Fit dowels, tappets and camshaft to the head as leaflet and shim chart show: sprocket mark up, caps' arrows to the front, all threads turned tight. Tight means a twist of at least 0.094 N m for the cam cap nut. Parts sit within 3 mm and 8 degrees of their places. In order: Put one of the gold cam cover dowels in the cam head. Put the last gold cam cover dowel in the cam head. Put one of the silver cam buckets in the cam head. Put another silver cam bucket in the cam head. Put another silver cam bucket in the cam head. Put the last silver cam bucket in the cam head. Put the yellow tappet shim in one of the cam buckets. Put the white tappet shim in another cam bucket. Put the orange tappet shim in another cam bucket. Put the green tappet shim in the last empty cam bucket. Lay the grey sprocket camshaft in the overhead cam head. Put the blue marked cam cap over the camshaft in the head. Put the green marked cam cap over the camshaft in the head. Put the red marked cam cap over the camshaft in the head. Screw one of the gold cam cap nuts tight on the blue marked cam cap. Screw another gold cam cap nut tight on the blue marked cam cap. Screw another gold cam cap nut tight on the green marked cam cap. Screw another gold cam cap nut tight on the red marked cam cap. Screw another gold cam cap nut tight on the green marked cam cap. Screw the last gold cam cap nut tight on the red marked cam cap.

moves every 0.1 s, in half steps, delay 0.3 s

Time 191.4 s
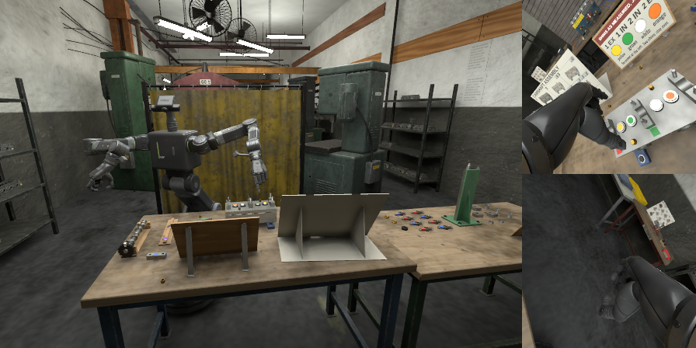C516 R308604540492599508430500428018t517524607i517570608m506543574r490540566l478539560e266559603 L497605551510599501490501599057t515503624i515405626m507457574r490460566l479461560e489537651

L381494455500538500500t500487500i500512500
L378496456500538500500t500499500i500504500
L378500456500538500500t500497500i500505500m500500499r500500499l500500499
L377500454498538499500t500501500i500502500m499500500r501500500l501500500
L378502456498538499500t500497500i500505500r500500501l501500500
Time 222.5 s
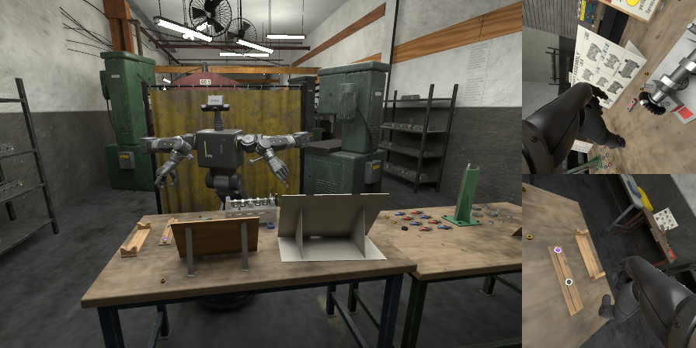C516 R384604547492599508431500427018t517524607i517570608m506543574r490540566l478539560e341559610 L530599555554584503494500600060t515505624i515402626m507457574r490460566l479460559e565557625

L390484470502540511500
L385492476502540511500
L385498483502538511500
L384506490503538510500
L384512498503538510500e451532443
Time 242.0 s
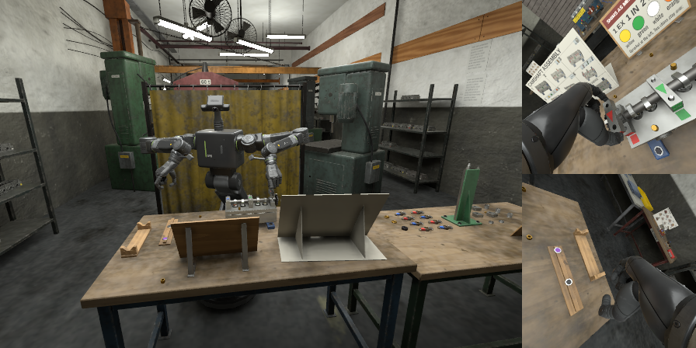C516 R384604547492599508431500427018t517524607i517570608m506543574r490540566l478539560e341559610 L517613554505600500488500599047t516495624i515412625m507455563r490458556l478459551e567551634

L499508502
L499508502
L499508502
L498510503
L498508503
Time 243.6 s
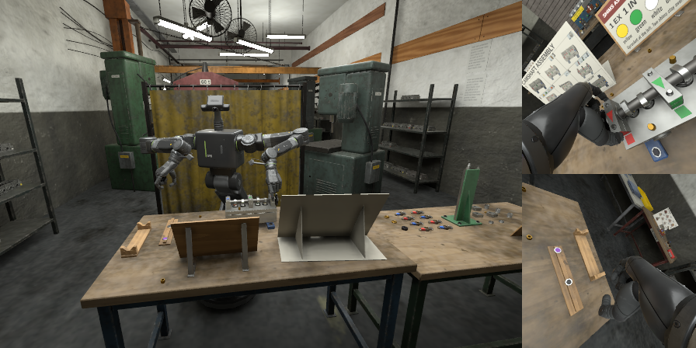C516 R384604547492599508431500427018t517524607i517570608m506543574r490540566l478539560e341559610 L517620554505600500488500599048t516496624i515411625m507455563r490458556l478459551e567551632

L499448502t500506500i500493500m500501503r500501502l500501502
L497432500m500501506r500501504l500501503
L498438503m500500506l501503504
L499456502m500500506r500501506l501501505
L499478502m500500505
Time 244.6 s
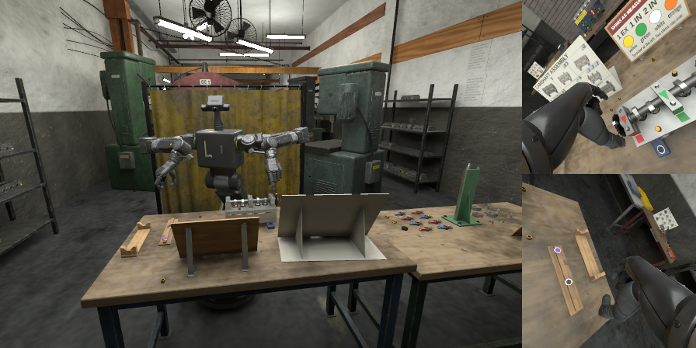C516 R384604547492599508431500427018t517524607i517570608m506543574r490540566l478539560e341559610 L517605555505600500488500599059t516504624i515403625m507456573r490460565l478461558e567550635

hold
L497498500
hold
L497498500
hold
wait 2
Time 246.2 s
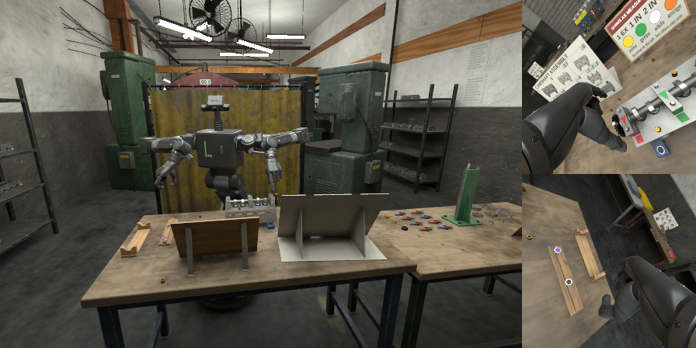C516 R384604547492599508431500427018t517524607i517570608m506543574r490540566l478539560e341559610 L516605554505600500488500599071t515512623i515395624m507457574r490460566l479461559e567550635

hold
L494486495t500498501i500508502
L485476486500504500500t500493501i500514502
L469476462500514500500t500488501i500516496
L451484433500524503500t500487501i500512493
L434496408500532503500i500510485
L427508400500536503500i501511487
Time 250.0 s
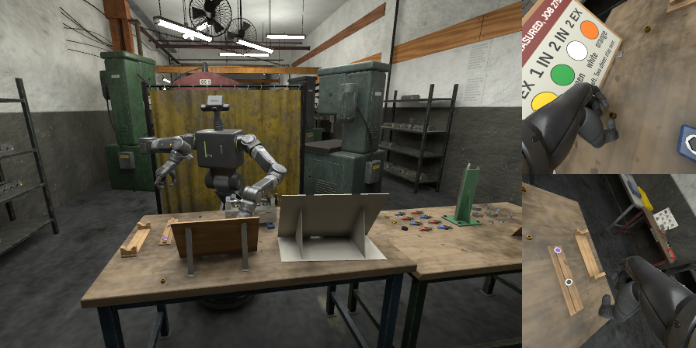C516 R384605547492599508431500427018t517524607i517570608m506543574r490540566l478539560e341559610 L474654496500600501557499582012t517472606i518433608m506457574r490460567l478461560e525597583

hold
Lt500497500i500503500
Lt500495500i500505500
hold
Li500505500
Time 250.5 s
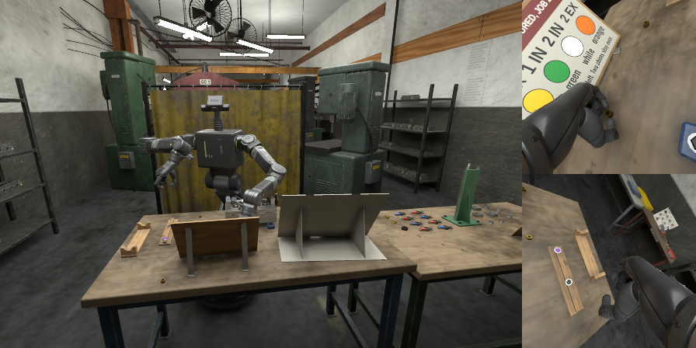C516 R384604547492599508431500427018t517524607i517570608m506543574r490540566l478539560e341559610 L475656496500600500557500582012t517472606i518434608m506457574r490460567l478461560e525598583

Li500505500
Lt500499500i500505500
Lt501498500i501505500
Lt500501500i500501499
Lt501499499i501503498m501499499r500500499l501500499
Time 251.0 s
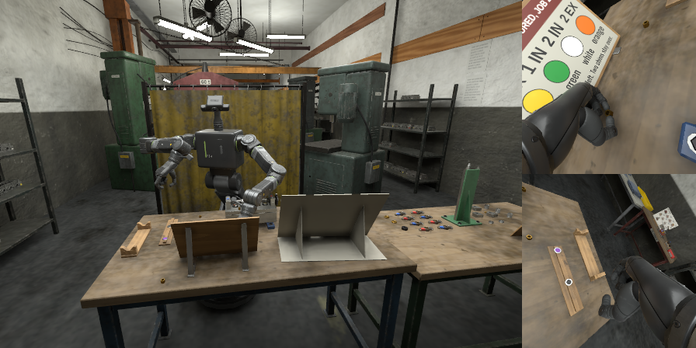C516 R384605547492599508431500427018t517524607i517570608m506543574r490540566l478539560e341559610 L474656496500600500557500582003t517467606i518440608m506457574r490460567l478461560e525598583

Lt501496498i501505497m501500497r500500497l501500497
Lt501494497i501505497m500500497
Lm500500497r500500497l501500497
Lt500494497i501506497m500500497r500500497l501500497
Lt500494498m500500497r500500497
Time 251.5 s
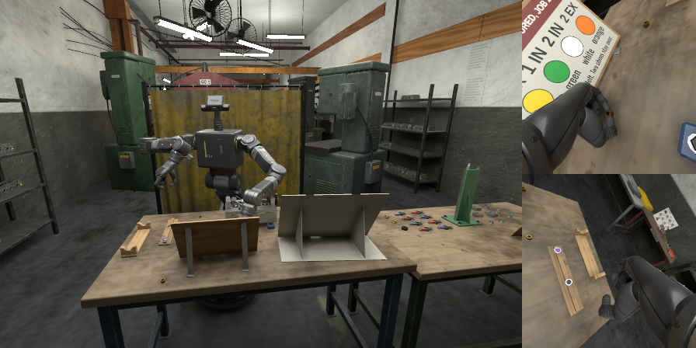C516 R384605547492599508431500427018t517524607i517570608m506543574r490540566l478539560e341559610 L474656495500600500557500582002t518467606i519442608m507457572r490460565l479461558e525598583

Lm500500497r500500497l500500498
Lm500500497r500500497l500500498
L499492502
L499482502m500500497r500499498l500499498
L498466503
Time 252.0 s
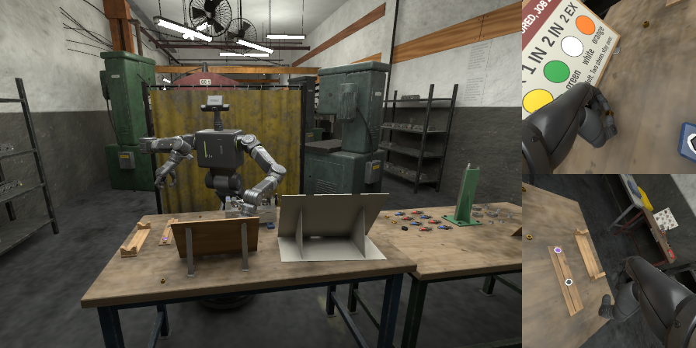C516 R384605547492599508431500427018t517524607i517570608m506543574r490540566l478539560e341559610 L474656496500600500557500582002t518466606i519442608m506457567r491460560l479461554e525598583

L498452506
L496432515m500499499r499499499l500499499
L491412528500502500500
L484398548500506500500
L478396569500508500500m500499499r500499499l500499499
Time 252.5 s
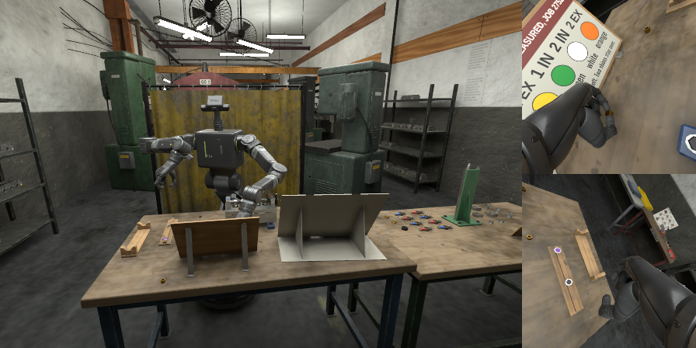C516 R384605547492599508431500427018t517524607i517570608m506543574r490540566l478539560e341559610 L474649496500600500557500582002t518466606i519442608m506456564r491459558l479460552e527595583

L474406588500508500500
L470416600500508500500
L466432608502510501500e541470526
L464444613503510500500e538468523
L467460610503510500500e529478522
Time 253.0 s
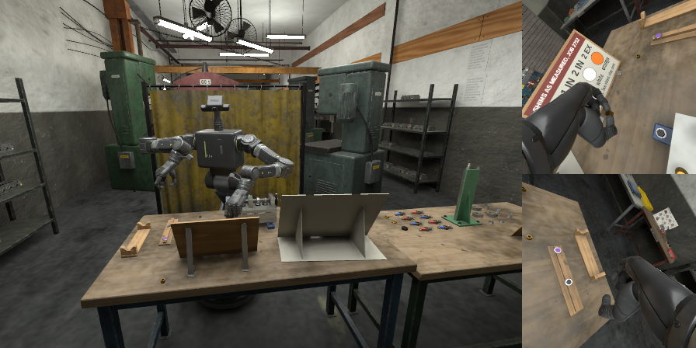C516 R384605547492599508431500427018t517524607i517570608m506543574r490540566l478539560e341559610 L470625512500600499561501579002t518466606i519442608m506455563r490458556l478458551e539587588

L469476597503510500500
L477494570
L488512539502504501500
L494518518
hold
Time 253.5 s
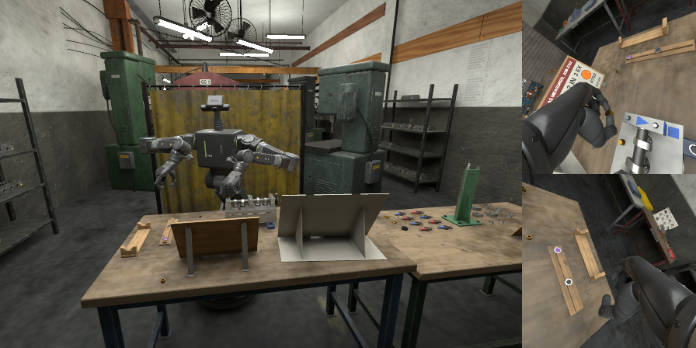C516 R384604547492599508431500427018t517524607i517570608m506543574r490540566l478539560e341559610 L462614538500600499568501574002t518466606i519442608m506455562r490458556l478458551e546582593

hold
hold
L499498502
L499500502
L502504501
L502504501
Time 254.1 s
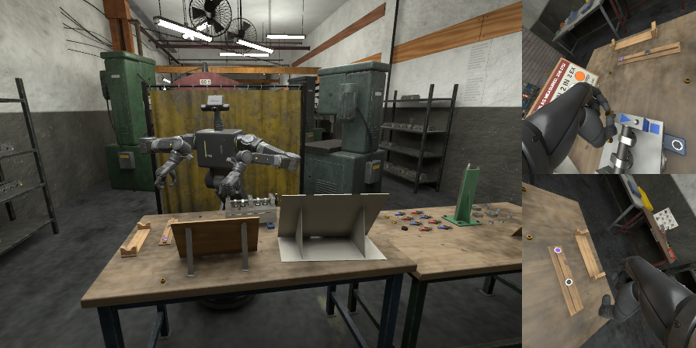C516 R384605547492599508431500427018t517524607i517570608m506543574r490540566l478539560e341559610 L461617541500600500568500573002t518466606i519442608m506455562r490458556l478458551e546583594

L500504503
L498502503
L498502503
L499502502
L499502502
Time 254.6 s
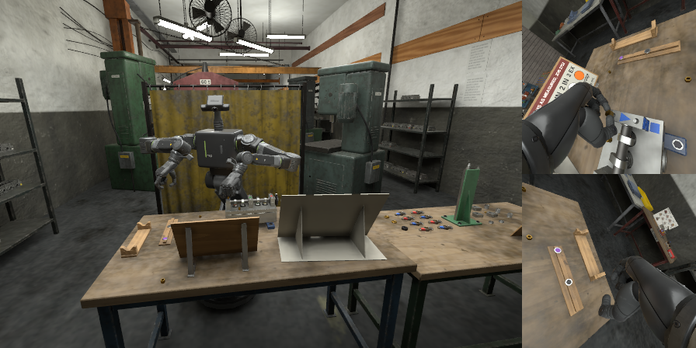C516 R384605547492599508431500427018t517524607i517570608m506543574r490540566l478539560e341559610 L462618541500600500568500573002t518466606i519442608m506455562r490458556l478458551e547583595

L499502502
L499502502
hold
L499498502
hold
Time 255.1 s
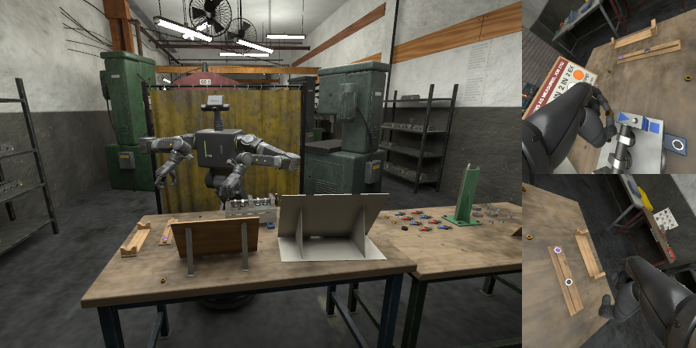C516 R384604547492599508431500427018t517524607i517570608m506543574r490540566l478539560e341559610 L462619540499600500568500573003t518466606i519442608m506455562r490458556l478458551e547583595

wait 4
Lt501493497i501507497
Lt500498499i500500499m500500502r500500501l500500501
Lt500502500i500495500r500501502l500501502
Lm500500503r500501503
Lt501502500l501501502
L498496503i499499500m500500502r500500502
Lm500500502r500500502l501500501
Lt501499500i500502500l500500501
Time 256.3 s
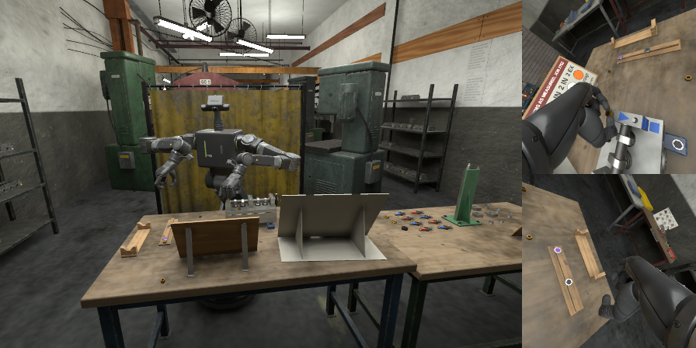C516 R384605547492599508431500427018t517524607i517570608m506543574r490540566l478539560e341559610 L462620540499600500568500573007t518468606i519438608m506455565r490459559l478459552e547583595

Lt501496499i501505499
Lt500492498i501509498m500500501r500500501l500500501
Lt500490497i501510497
Lt498492497
Li502508496m500500501r500500501
Lt498492496
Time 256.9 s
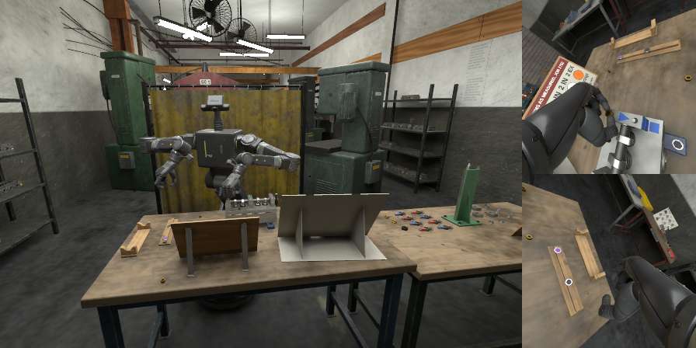C516 R384604547492599508431500427018t517524607i517570608m506543574r490540566l478539560e341559610 L462619541499600500568501573003t519466607i518442608m506455568r490459561l478460555e547583595

Lt498491496i503508496
Lt497491496i502509496l500500501
Lt498490496i502509496
Lt498490496
Lt499489496i500509496
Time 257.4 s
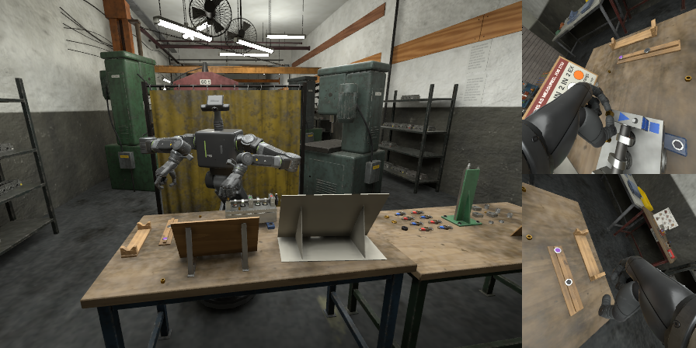C516 R384605547492599508431500427018t517524607i517570608m506543574r490540566l478539560e341559610 L462619541499600500568501573002t516466607i521442608m506455569r490459562l478460555e547583595

Li498509496
Lt496499499i502500499
Lt496501499i503497499
hold
Lt502503500i499495500
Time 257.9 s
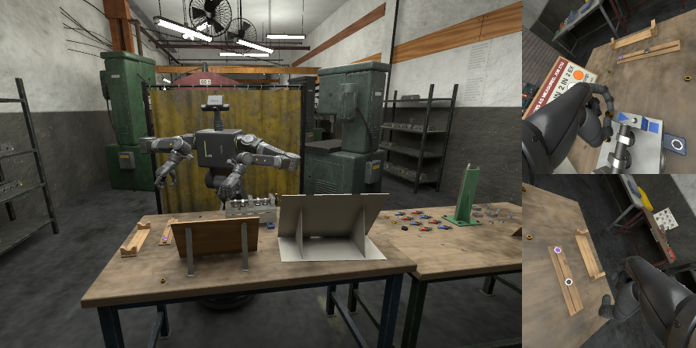C516 R384604547492599508431500427018t517524607i517570608m506543574r490540566l478539560e341559610 L461619541499600500568500573000t510464607i526445608m506455569r490459562l478460556e547583595

Lt507503500i494495500
Lt510503500i491496500
Lt508501500i492499500
Lt505498499i496503499
Lt502494498i500508498m500500501
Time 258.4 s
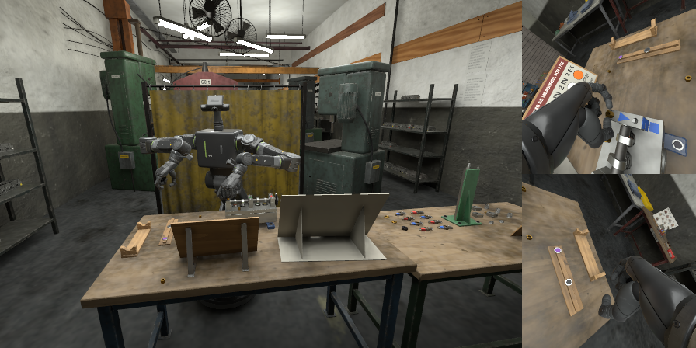C516 R384605547492599508431500427018t517524607i517570608m506543574r490540566l478539560e341559610 L462619540500600500568500573006t512468606i524439607m506455569r490459562l478460556e547583595

Lt501491497i502510497
Lt499491497i502509497
Li501508497
Lt499491497i501508497
L499500502t499491496
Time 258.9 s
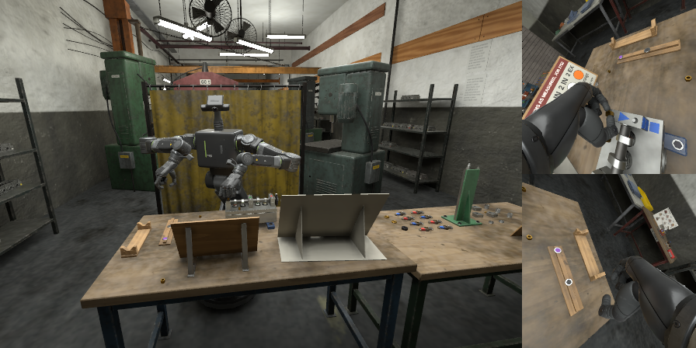C516 R384604547492599508431500427018t517524607i517570608m506543574r490540566l478539560e341559610 L462619540499600500568500573003t518467606i519442607m506455570r490459562l478460556e547583595

Lt498491496i502508496
Lt498490496
Li502509496
Lt500490496
Lt500489496
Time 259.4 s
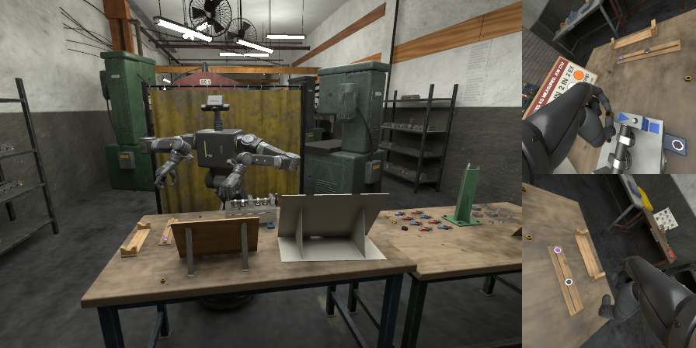C516 R384604547492599508431500427018t517524607i517570608m506543574r490540566l478539560e341559610 L461619541499600500568501573002t514466607i521443608m506455570r490459562l478460556e547583595

Lt497498499i502501500
Lt496501499i503498500
Li503497500
Lt500502500i501496500
Lt505503500i496495500
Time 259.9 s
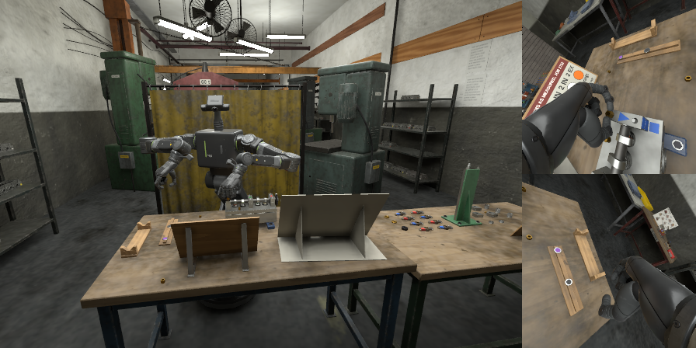C516 R384605547492599508431500427018t517524607i517570608m506543574r490540566l478539560e341559610 L462619541500600500568500573000t509464606i527445608m506455570r490459562l478460556e547583595

Lt509503500i492496500
Lt510502500i491497500
Lt506499500i494501500
Lt503495499i498506499
Lt501491497i501510497
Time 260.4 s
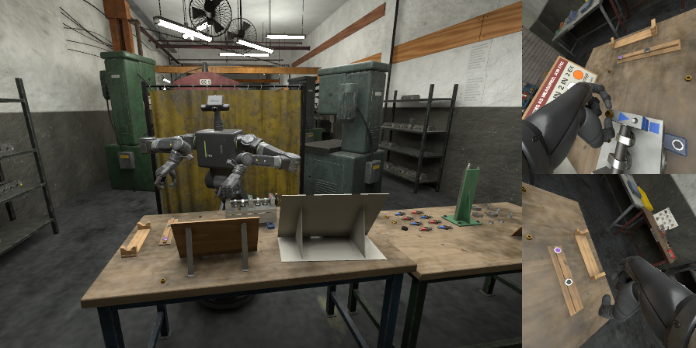C516 R384604547492599508431500427018t517524607i517570608m506543574r490540566l478539560e341559610 L462620540500600500568500573007t516469606i521438608m506455570r490459562l478460556e547583595

Lt499491497i502510497
hold
Lt499491496
Lt499491496i502508496
Lt499491496
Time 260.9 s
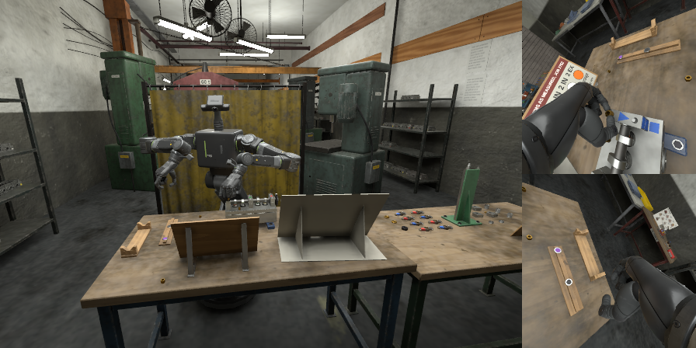C516 R384604547492599508431500427018t517524607i517570608m506543574r490540566l478539560e341559610 L462619541499600500568500573003t518467607i519442608m506455570r490459562l478460556e547583595

Lt499490496i502508496
hold
Lt500490496i501509496
Lt500490496
Lt498498499i502502499
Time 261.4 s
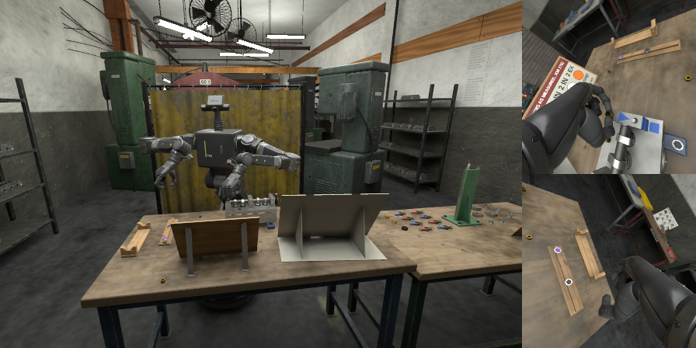C516 R384605547492599508431500427018t517524607i517570608m506543574r490540566l478539560e341559610 L462619540499600500568501573001t513465607i522443608m506455570r490459562l478460556e547583595

Lt497500500i502499500
Lt496502500i502496500
Lt498502500
Lt503502500i498495500
Lt508503500i493496500
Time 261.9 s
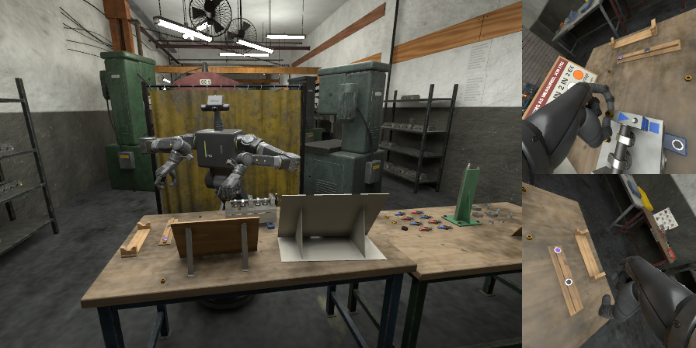C516 R384605547492599508431500427018t517524607i517570608m506543574r490540566l478539560e341559610 L462620540500600500568500573000t508465607i528444608m506455570r490459562l478460556e547583595

Lt511503500i491497500
Lt508501499i493500499
Lt504497499i497504499
Lt501493498i500508498
Lt500490497i501510497
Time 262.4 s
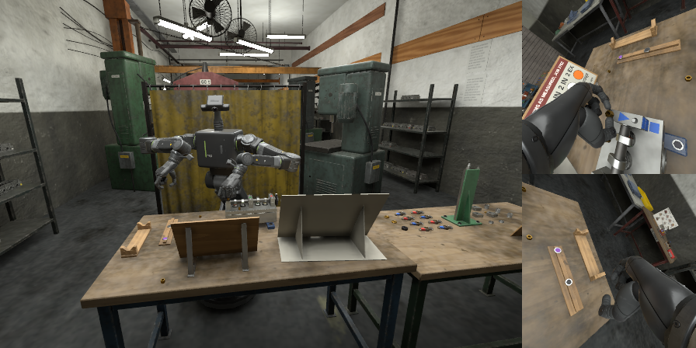C516 R384605547492599508431500427018t517524607i517570608m506543574r490540566l478539560e341559610 L462620540500600500568500573007t518469607i519438608m506455570r490459562l478460556e547583595

Lt499491497
Lt499491496i502508496
Lt499491496i502508496
Lt499491496i503508496
Lt498491496
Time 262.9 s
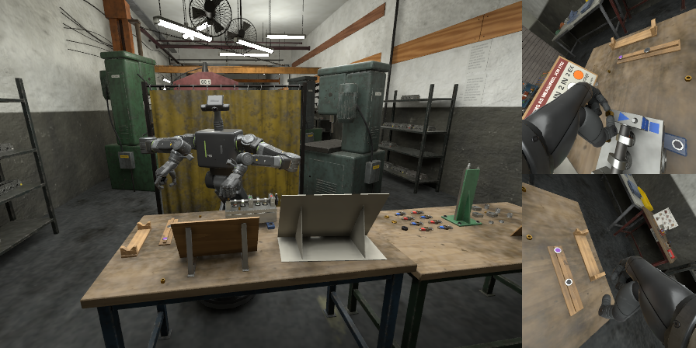C516 R384604547492599508431500427018t517524607i517570608m506543574r490540566l478539560e341559610 L462619541499600500568500573003t517466607i518442608m506455570r490459562l478460556e547583595

Lt499490496i502509496
Lt499490496
Lt500490496
Lt501490496i498508496
Lt498499500i502500500
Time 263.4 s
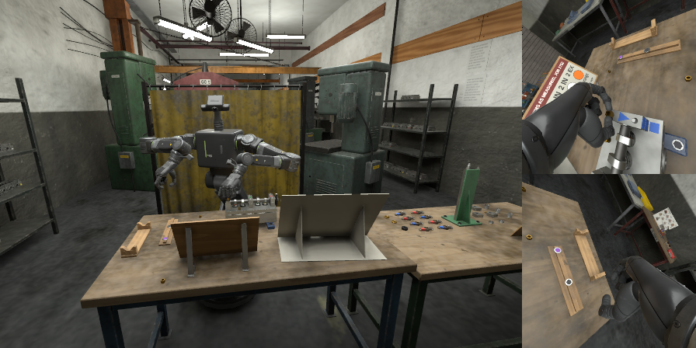C516 R384605547492599508431500427018t517524607i517570608m506543574r490540566l478539560e341559610 L462619540499600500568501573001t513465607i524444608m506455570r490459562l478460556e547583595

Lt496501499i503498500
Li503496500
Lt501502500i500496500
Lt506503500i495495500
Lt510503500i491496500
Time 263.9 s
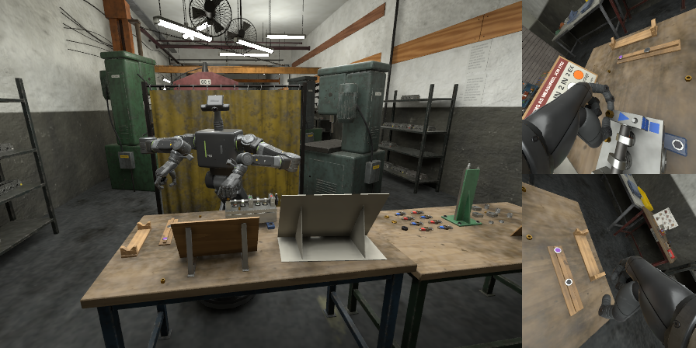C516 R384605547492599508431500427018t517524607i517570608m506543574r490540566l478539560e341559610 L462620540500600500568500573001t507465606i528443608m506455570r490459562l478460556e547583595

Lt509502500i491498500
Lt506499499i496502499
Lt502495498i499507498
Lt500491497i501510497
Lt499491497i502509497
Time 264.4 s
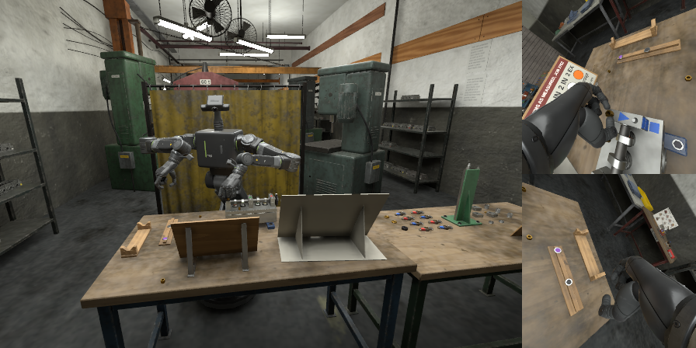C516 R384604547492599508431500427018t517524607i517570608m506543574r490540566l478539560e341559610 L462620540499600500568500573007t518468606i518438608m506455570r490459562l478460556e547583595

Lt499491497
Lt499491497
Lt499491496i501508496
Li501508496
Lt499491496i502509496
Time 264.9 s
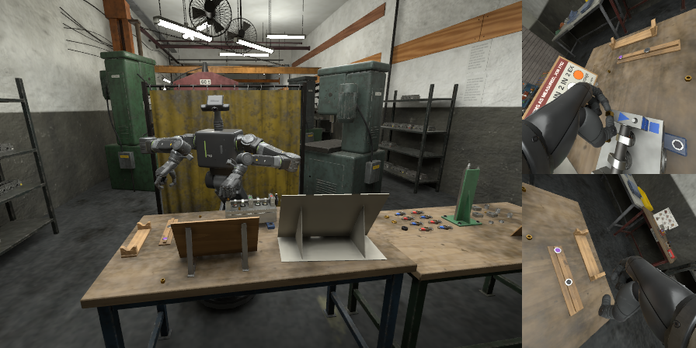C516 R384604547492599508431500427018t517524607i517570608m506543574r490540566l478539560e341559610 L461619541499600500568500573002t516466607i520442608m506455570r490459562l478460556e547583595

Lt499490496
hold
Lt501489496i499509496
Lt498498500i502501500
Lt496500500i503499500
